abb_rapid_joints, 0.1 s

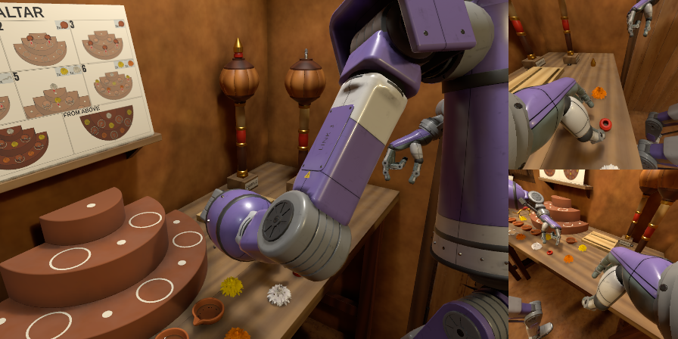R joints 37 64 -52 129 70 -44 11, 286 -94 166, -30 29 -91, 69 72 0, 28, tips 15 17 124, 15 77 126, 6 43 75, -10 40 66. L joints -13 38 13 102 90 -67 -44, 236 263 57, -29 -45 -85, -82 57 -2, 34, tips 15 -13 124, 15 -80 125, 6 -43 74, -10 -40 66. Torso joints 493. Base. Camera -428 598 562, 87 -34 -37, -37 -93 -2
T_ROB_R: MoveAbsJ [36.8,64.0,-52.0,129.4,69.9,-43.8,11.1], vmax, fine, tool0;
T_ROB_R: g_MoveTo 27.8;
T_ROB_R: Set_thumb [15.1,17.1,124.3];
T_ROB_R: Set_index [15.5,76.5,125.5];
T_ROB_R: Set_middle [6.1,43.3,74.6];
T_ROB_R: Set_ring [-10.0,40.2,66.0];
T_ROB_L: MoveAbsJ [-13.4,37.7,12.6,101.8,90.4,-67.5,-43.5], vmax, fine, tool0;
T_ROB_L: g_MoveTo 33.9;
T_ROB_L: Set_thumb [14.8,-12.8,124.4];
T_ROB_L: Set_index [14.8,-80.1,125.2];
T_ROB_L: Set_middle [6.2,-43.3,74.3];
T_ROB_L: Set_ring [-9.9,-40.2,66.3];
Set_torso [493.5];
Set_base [0.0,0.0,0.0];

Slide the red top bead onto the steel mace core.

T_ROB_R: MoveAbsJ [36.8,64.0,-52.0,129.4,70.0,-43.8,11.1], vmax, fine, tool0;
T_ROB_R: g_MoveTo 27.5;
T_ROB_R: Set_thumb [15.2,17.1,124.3];
T_ROB_R: Set_middle [6.0,43.3,74.7];
T_ROB_R: Set_ring [-9.8,40.2,66.6];
T_ROB_L: MoveAbsJ [-13.2,36.9,11.7,101.2,89.7,-66.8,-44.3], vmax, fine, tool0;
T_ROB_L: g_MoveTo 32.6;
T_ROB_L: Set_thumb [14.9,-13.0,124.4];
T_ROB_L: Set_index [14.8,-78.1,125.2];
T_ROB_L: Set_middle [6.4,-43.7,75.0];
T_ROB_L: Set_ring [-9.9,-40.2,65.6];
